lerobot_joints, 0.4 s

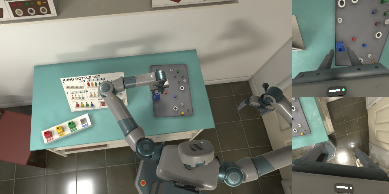R joints 115 58 -86 116 -66 107 -118, 480 -320 320, 0 0 -100, 0 -100 0, 128. L joints 86 53 -83 119 -90 94 -84, 524 269 111, 0 0 -100, 50 -87 0, 55. Torso joints 645. Base. Camera -121 212 1659, 36 8 -93, 27 -96 2
{"right_j1.pos": 115.1, "right_j2.pos": 58.1, "right_j3.pos": -85.6, "right_j4.pos": 115.7, "right_j5.pos": -66.2, "right_j6.pos": 106.8, "right_j7.pos": -118.3, "right_grip.pos": 100, "left_j1.pos": 86.2, "left_j2.pos": 53.0, "left_j3.pos": -83.1, "left_j4.pos": 118.9, "left_j5.pos": -90.2, "left_j6.pos": 94.4, "left_j7.pos": -84.4, "left_grip.pos": 43, "t1.pos": 645.1, "forward.pos": 0.0, "left.pos": 0.0, "turn_left.pos": 0.0}

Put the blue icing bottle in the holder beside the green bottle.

{"right_j1.pos": 115.1, "right_j2.pos": 58.1, "right_j3.pos": -85.6, "right_j4.pos": 115.8, "right_j5.pos": -66.2, "right_j6.pos": 106.8, "right_j7.pos": -118.3, "right_grip.pos": 100, "left_j1.pos": 81.5, "left_j2.pos": 53.0, "left_j3.pos": -84.9, "left_j4.pos": 118.2, "left_j5.pos": -95.3, "left_j6.pos": 90.9, "left_j7.pos": -86.6, "left_grip.pos": 43, "t1.pos": 645.1, "forward.pos": -0.2, "left.pos": 0.1, "turn_left.pos": 0.0}
